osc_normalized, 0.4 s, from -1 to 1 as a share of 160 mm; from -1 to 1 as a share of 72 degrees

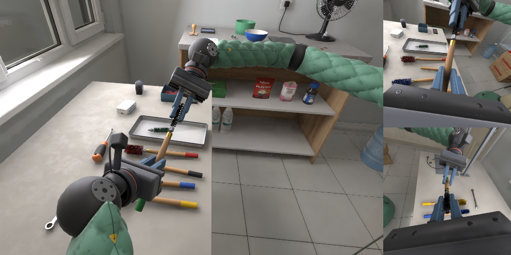R 799 -150 269, 16 82 -56, 90 11 42, 14. L 821 -35 201, -17 -90 -41, -98 18 0, 17. Camera 680 308 577, 14 -79 -59, -98 -20 4

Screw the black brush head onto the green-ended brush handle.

[-0.004, 0.003, 0.001, 0.085, 0.435, -0.294, 0.57, 0.000, 0.000, 0.000, 0.000, 0.000, 0.000, 1.00]
